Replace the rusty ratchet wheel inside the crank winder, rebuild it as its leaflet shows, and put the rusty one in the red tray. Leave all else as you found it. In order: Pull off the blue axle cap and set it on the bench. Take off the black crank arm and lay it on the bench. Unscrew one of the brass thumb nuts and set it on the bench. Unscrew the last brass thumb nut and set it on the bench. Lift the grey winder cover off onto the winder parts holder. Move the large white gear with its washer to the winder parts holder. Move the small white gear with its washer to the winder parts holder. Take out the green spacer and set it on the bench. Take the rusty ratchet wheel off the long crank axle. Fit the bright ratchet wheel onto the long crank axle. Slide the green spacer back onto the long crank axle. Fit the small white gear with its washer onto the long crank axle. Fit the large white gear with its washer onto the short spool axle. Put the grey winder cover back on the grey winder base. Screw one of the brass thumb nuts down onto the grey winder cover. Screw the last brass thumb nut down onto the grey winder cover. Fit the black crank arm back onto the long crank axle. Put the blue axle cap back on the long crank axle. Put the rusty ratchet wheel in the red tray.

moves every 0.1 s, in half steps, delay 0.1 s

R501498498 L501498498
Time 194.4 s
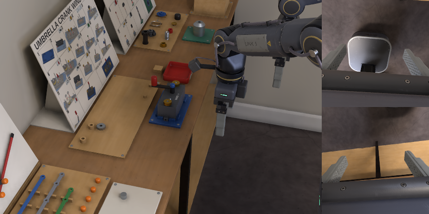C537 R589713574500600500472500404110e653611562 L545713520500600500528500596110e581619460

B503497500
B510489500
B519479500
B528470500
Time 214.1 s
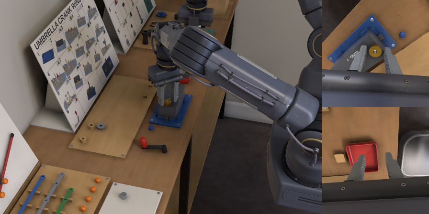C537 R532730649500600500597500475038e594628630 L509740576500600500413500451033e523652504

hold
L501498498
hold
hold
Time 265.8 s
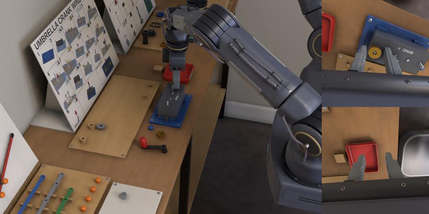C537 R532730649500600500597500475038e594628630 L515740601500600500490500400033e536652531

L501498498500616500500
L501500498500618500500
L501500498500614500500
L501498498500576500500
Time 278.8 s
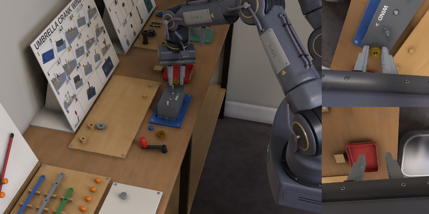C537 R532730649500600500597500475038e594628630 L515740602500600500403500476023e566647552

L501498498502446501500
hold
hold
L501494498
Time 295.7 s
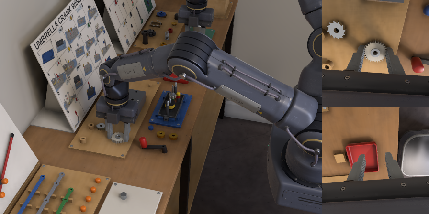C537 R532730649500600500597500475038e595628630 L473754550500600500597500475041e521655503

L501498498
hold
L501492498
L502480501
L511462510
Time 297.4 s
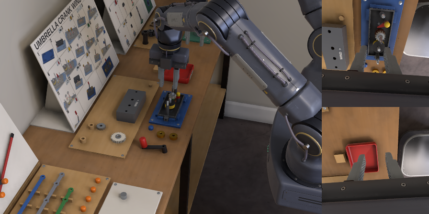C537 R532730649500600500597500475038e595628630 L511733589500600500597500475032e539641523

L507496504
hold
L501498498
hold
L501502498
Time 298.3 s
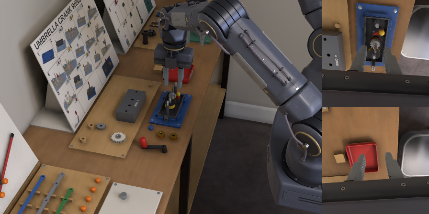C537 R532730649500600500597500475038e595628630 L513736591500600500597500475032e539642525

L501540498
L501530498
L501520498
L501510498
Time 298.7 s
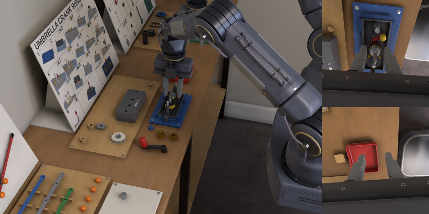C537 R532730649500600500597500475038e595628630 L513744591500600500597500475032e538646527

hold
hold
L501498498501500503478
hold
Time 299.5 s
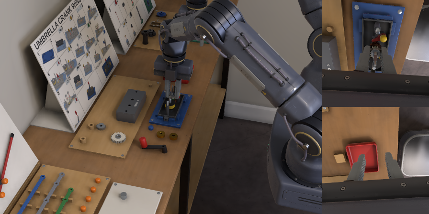C537 R532730649500600500597500475038e595628630 L513745591500600500597500475019e538647528

hold
hold
L501486498
L501472498
L501446498
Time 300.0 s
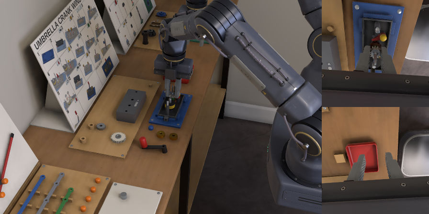C537 R532730649500600500597500475038e595628630 L513743591500600500597500475019e538646527

L501424498
L499408497
L496410494
L489432486
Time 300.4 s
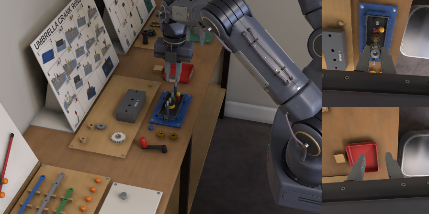C537 R532730649500600500597500475038e595628630 L513727591500600500597500475019e541640524

L478464477
L460502464
L446532452
L437554443
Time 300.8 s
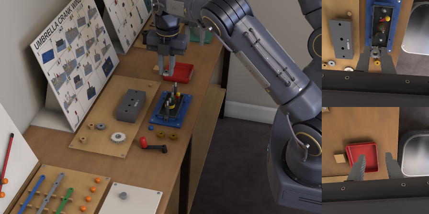C537 R532730649500600500597500475038e594628630 L506722585500600500597500475019e540637519

L433564438
L428570434
L428568434
L433566438
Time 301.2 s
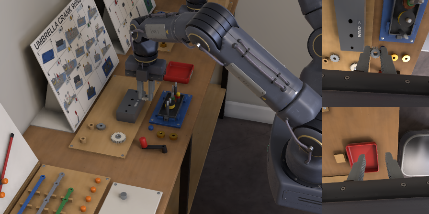C537 R532730649500600500597500475038e595628630 L491737572500600500597500475019e532643514

L442564446
L458558463
L478552477
L491536491
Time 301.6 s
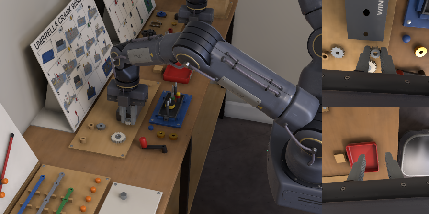C537 R532730649500600500597500475038e595628630 L479750562500600500597500475019e525653510

L498520495
L501508498
hold
hold
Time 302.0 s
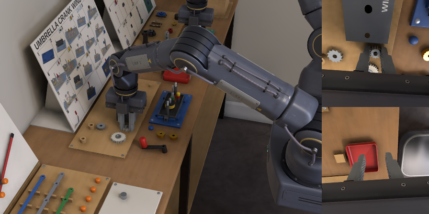C537 R532730649500600500597500475038e595628630 L479755561500600500597500475019e523656510

L503498499500502500513
hold
hold
hold
hold
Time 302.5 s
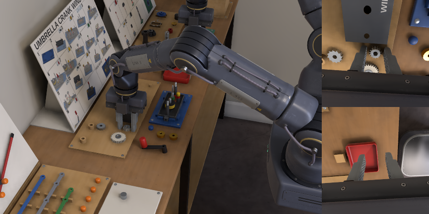C537 R532730649500600500597500475038e595628630 L479754562500600500597500474032e523656510

L501488498
L503476499
L509458505
L520444515500500500494
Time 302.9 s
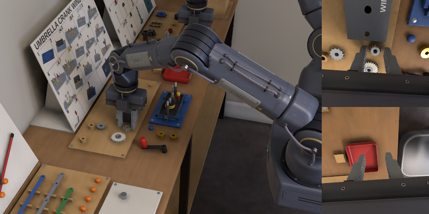C537 R532730649500600500597500475038e595628630 L479751562500600500597500474032e524654510

L538442531
L557450547
L571462559
L581470566
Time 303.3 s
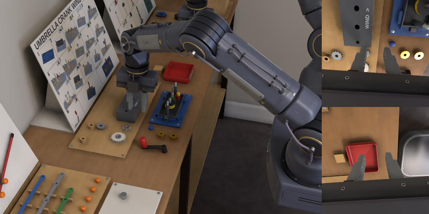C537 R532730649500600500597500475038e595628630 L488740570500600500597500474026e529647512

L582474567
L579474565e525490535
L571478559e522494532
L558482545
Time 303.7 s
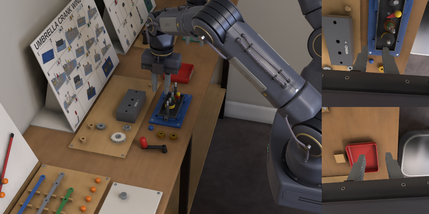C537 R532730649500600500597500475038e595628630 L505734585500600500597500474026e536642520

L540488532
L522492518
L511496505
hold
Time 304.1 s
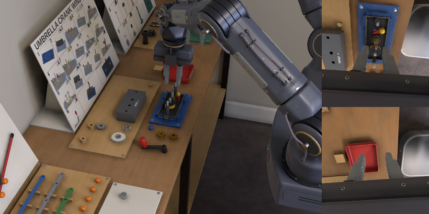C537 R532730649500600500597500475038e594628630 L513732591500600500597500474026e539641525

L501498498
hold
L501500498
L502506496
L502518496
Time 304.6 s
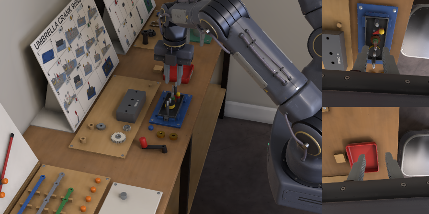C537 R532730649500600500597500475038e594628630 L513732591500600500597500474026e539641525

L502536496
L502548496
L501550498
L501542498
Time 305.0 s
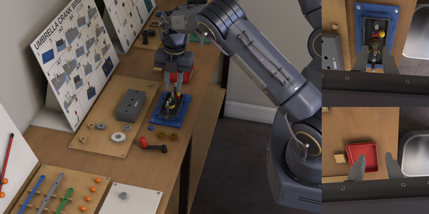C537 R532730649500600500597500475038e594628630 L513740591500600500597500475026e538644526

L501528498
L501518498
hold
hold
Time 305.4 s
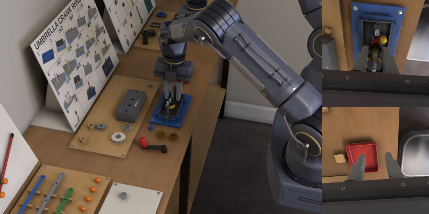C537 R532730649500600500597500475038e594628630 L513747591500600500597500474026e537648528

L501498498500498500481
hold
hold
hold
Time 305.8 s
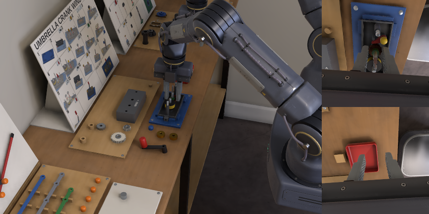C537 R532730649500600500597500475038e594628630 L513747591500600500597500475023e537648528

hold
hold
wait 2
L502486496
L502472496
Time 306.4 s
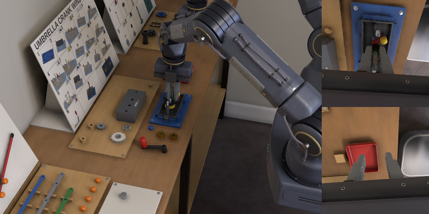C537 R532730649500600500597500475038e594628630 L513747591500600499597500475013e537648528

L501450498
L501434498
L501422498
L502422496
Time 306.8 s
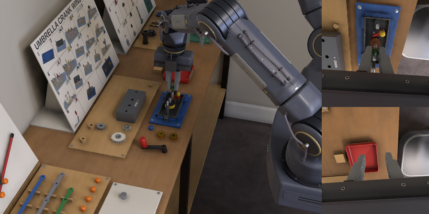C537 R532730649500600500597500475038e594628630 L513735591500600500597500475013e539643526

L497442487
L490472477
L480506460
L474532446
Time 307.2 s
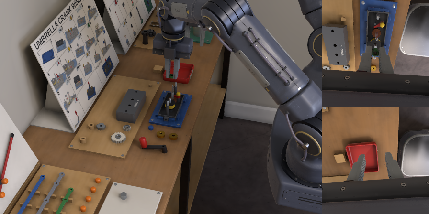C537 R532730649500600500597500475038e594628630 L511725588500600500597500475013e540638522

L468552432
L461560424
L459566418
L459566418
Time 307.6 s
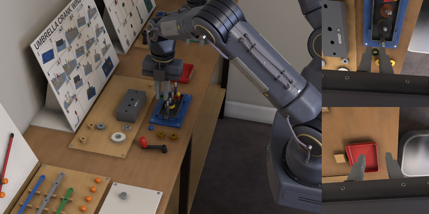C537 R532730649500600500597500475038e594628630 L504737574500600500597500475013e536639514

L461564419
L467556429
L473546443
L482534464502500501500
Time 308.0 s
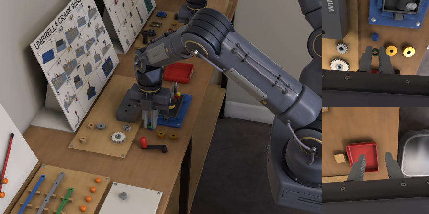C537 R532730649500600500597500475038e594628630 L495751557500600500597500475013e529643506

L490524479
L498516490
L502508496
L501502498
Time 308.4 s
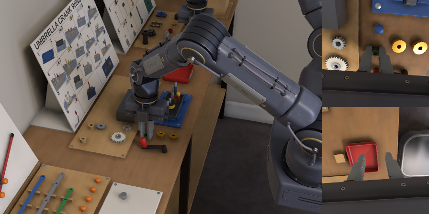C537 R532730649500600500597500475038e594628630 L494756554500600500597500475013e527646504

hold
hold
R497498487 L503498499500500500513
R493500474
R487500451 L501498498
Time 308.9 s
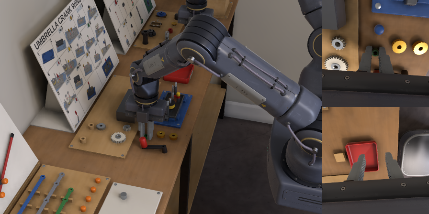C537 R531730647500600500597500475038e594628630 L494756554500600500597500475013e527646504

R479500431
R472500409
R468502396
R465502388
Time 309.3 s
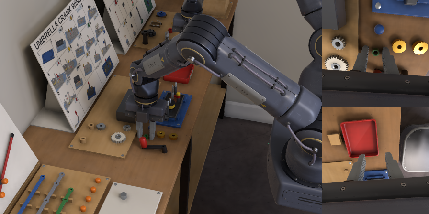C537 R526731631500600500597500475038e591626626 L493756554500600500597500475026e527646504

R464502390 L501498498
R465502392 L500486500500502500500
R464502390 L497474501500506500500
R471502404 L485462503500518500500
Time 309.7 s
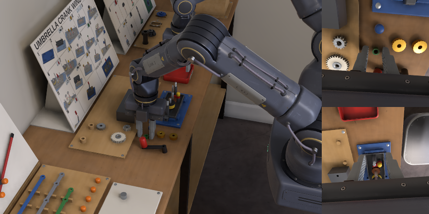C537 R518732607501600500597500475038e582627618 L493754554500600500597500474026e527645504

R476502420 L467456508500534500512
R484500449 L444466514500558500500
R491500469 L424482522500580500500
R498500486500498500500 L411490524500592500500
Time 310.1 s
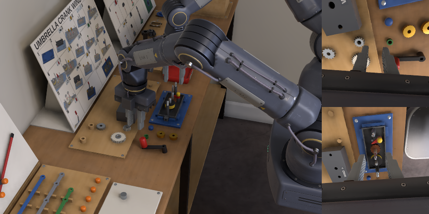C537 R513732592500600500597500475038e575628611 L483747556500600500582500443031e525647502

L407490524500598500500
L420490520500588500500
L435492516502572501500
L453494512501550503500
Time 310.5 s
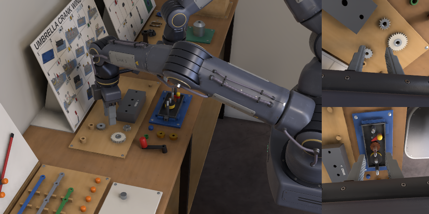C537 R513732591501600500597500476038e574628610 L465745561501600500529499404038e519664507

L474496507501530503500
L489498503
hold
L500498500
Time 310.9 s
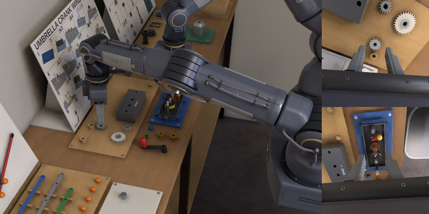C537 R513732591501600500597500476038e574628610 L459745562501600500510500400038e519672513

L501496498500500500500
L503498499
hold
hold
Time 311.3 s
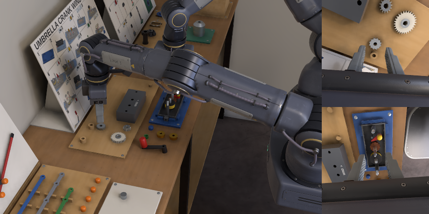C537 R513732591501600500597500476038e574628610 L459744563501600500510500400038e519672513

hold
hold
L503498499
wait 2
R502508501 L503508499
R503522499 L503522499
R501542498 L503536499
R501556498 L501542498
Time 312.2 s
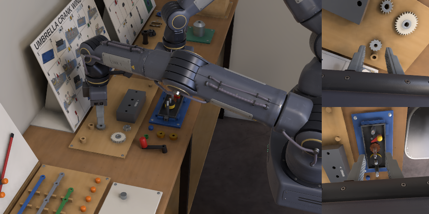C537 R513735591501600500597500476038e573629610 L459747563501600500510500400038e519673514

R501556498501500503500 L501532498
R503548499 L503520499
R503532499 L504506497
R502520501
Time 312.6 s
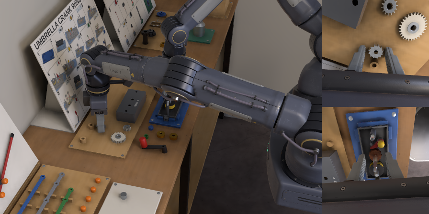C537 R513746591500600501597500476038e568634610 L459754563501600500510500400038e518677514

R500508500
hold
hold
R503498499500500500479
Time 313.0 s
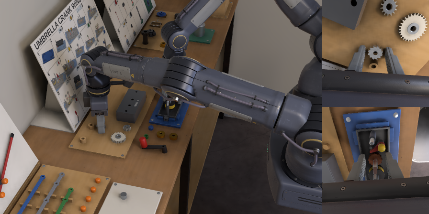C537 R513749591500600501597500476038e566635609 L459754563501600500510500400038e518677514

hold
hold
R501498498
hold
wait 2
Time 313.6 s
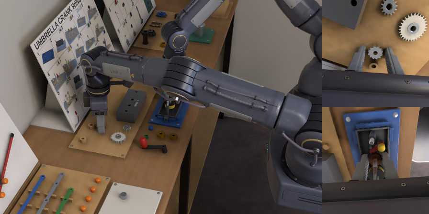C537 R513749591500600501597500476026e566635609 L459754563501600500510500400038e518677514

hold
L503498499499500502479
hold
hold
hold
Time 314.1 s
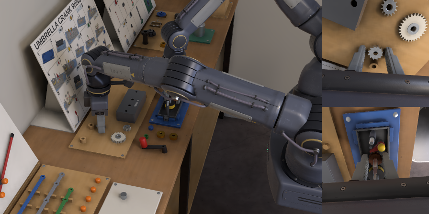C537 R513749591500600501597500476026e566635609 L460754563500600499510499400036e518677514

hold
hold
R503492499 L501492498
R503482499 L501480498
R501462498 L503456499
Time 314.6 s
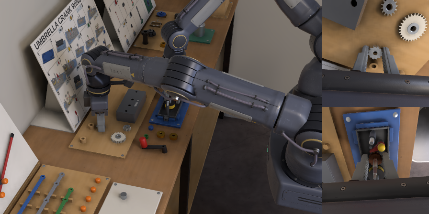C537 R513749591500600501597500475026e567635610 L459754563500600499510499400026e518676514

R501440498 L504430500
R502416501 L506412501
R502400501 L510408503500496500500
R504402506 L524422510500486500500
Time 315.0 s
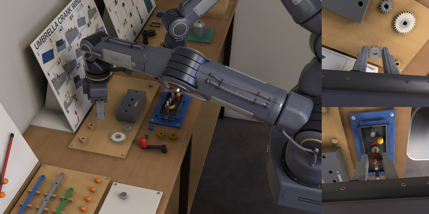C537 R513737591500600501597501475026e573630610 L460741563500600500510500400026e519669513

R509420518 L547448522501470498500
R516446540 L572470535501454498500
R522478563 L593480547500442500500
R527504583 L605484554500434500500e529448508
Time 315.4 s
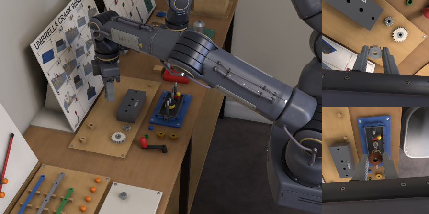C537 R515719596499600501597501476026e582623612 L469729568500600500531500405026e523658512

R533518598500502500500 L612484558500428500500e533452515
R536522604 L611486555500428500500
R537524607 L611484555500428500500
R535524603 L599488548501436498500
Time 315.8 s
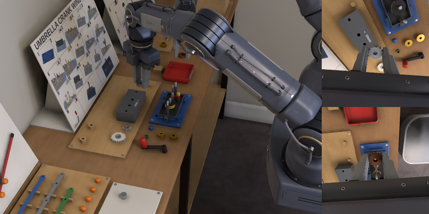C537 R521722616500600500597500475026e589623619 L492725580499600500574500433026e531645515

R535524603 L585488544501444498500
R534522596 L564490533501456498500
R529518580 L540494518500474500500
R521514560 L523496507500486500500
